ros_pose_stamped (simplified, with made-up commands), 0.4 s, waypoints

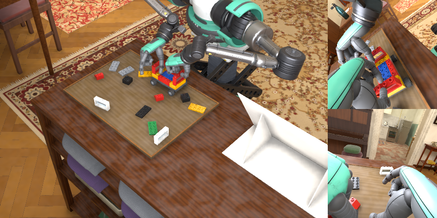R 484 129 919, 33 42 -85, 94 -15 29, 47, tips 15 4 124, 15 89 125, 6 44 74, -10 40 66, -21 39 60. L 407 211 914, -2 1 -100, -23 97 2, 4, tips 18 -33 106, 19 -59 108, 6 -45 63, -10 -42 56, -22 -42 51. Base. Camera 1163 1217 1969, -40 -59 -70, -82 57 -1
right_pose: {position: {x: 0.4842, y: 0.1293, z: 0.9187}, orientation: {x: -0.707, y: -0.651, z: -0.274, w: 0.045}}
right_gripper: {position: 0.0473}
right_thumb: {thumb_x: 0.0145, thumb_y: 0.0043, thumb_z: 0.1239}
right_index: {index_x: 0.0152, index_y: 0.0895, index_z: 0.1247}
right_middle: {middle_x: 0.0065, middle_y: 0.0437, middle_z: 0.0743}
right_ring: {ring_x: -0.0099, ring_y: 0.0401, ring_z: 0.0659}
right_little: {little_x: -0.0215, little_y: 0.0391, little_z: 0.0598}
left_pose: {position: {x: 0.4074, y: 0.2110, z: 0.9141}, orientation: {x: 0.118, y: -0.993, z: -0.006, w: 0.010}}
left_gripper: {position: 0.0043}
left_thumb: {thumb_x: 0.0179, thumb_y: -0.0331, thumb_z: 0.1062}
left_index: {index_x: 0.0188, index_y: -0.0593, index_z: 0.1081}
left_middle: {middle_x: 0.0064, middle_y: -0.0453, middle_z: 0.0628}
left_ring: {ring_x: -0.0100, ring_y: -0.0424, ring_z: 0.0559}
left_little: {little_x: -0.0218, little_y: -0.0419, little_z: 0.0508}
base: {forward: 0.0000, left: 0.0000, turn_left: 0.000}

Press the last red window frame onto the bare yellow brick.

right_pose: {position: {x: 0.4843, y: 0.1293, z: 0.9060}, orientation: {x: -0.707, y: -0.651, z: -0.271, w: 0.045}}
right_gripper: {position: 0.0477}
right_thumb: {thumb_x: 0.0146, thumb_y: 0.0042, thumb_z: 0.1239}
right_index: {index_x: 0.0150, index_y: 0.0902, index_z: 0.1250}
right_middle: {middle_x: 0.0064, middle_y: 0.0438, middle_z: 0.0737}
right_ring: {ring_x: -0.0096, ring_y: 0.0402, ring_z: 0.0651}
right_little: {little_x: -0.0208, little_y: 0.0393, little_z: 0.0594}
left_pose: {position: {x: 0.4083, y: 0.2105, z: 0.9208}, orientation: {x: 0.118, y: -0.993, z: -0.007, w: 0.010}}
left_gripper: {position: 0.0000}
left_thumb: {thumb_x: 0.0183, thumb_y: -0.0396, thumb_z: 0.1036}
left_index: {index_x: 0.0196, index_y: -0.0531, index_z: 0.1048}
left_middle: {middle_x: 0.0064, middle_y: -0.0433, middle_z: 0.0728}
left_ring: {ring_x: -0.0099, ring_y: -0.0404, ring_z: 0.0651}
left_little: {little_x: -0.0208, little_y: -0.0394, little_z: 0.0588}
base: {forward: 0.0007, left: 0.0001, turn_left: 0.000}
